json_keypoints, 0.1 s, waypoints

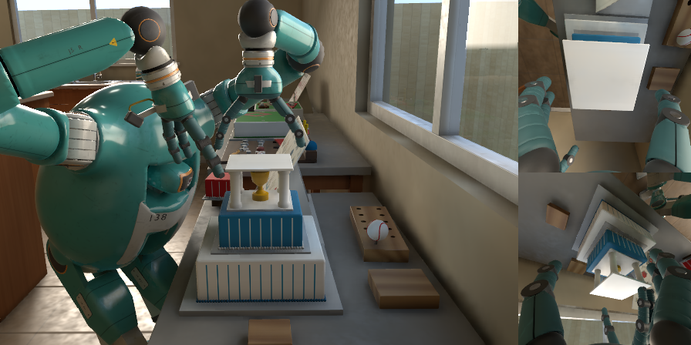R 406 -190 284, 14 33 -93, -92 40 0, 126, tips 0 -72 145, 12 71 147, -12 71 147. L 435 -39 294, 0 -1 -100, 84 54 0, 126, tips 0 82 141, 12 -81 142, -12 -81 143. Base. Camera 942 -792 474, -54 80 -26, 83 56 -2
{"right": {"points": [389.7, -229.4, 396.3, 473.2, -219.1, 283.8, 339.2, -160.9, 284.5], "thumb": [0.0, -72.4, 145.5], "index": [11.5, 71.2, 146.6], "middle": [-11.5, 70.9, 146.6]}, "left": {"points": [434.4, -37.9, 413.7, 496.2, 1.0, 293.6, 373.4, -78.2, 293.7], "thumb": [0.0, 82.3, 141.5], "index": [11.5, -81.1, 142.3], "middle": [-11.5, -81.2, 142.6]}, "base": [0.0, 0.0, 0.000]}

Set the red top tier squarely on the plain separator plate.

{"right": {"points": [390.6, -228.8, 396.2, 473.4, -219.5, 283.2, 339.8, -161.6, 283.9], "thumb": [0.0, -72.5, 145.1], "index": [11.5, 71.6, 146.8], "middle": [-11.5, 71.1, 146.9]}, "left": {"points": [435.3, -38.2, 427.7, 496.2, 1.0, 307.3, 373.5, -78.3, 308.1], "thumb": [0.0, 82.2, 141.6], "index": [11.5, -80.4, 142.7], "middle": [-11.5, -80.6, 143.0]}, "base": [0.1, 0.1, -0.001]}
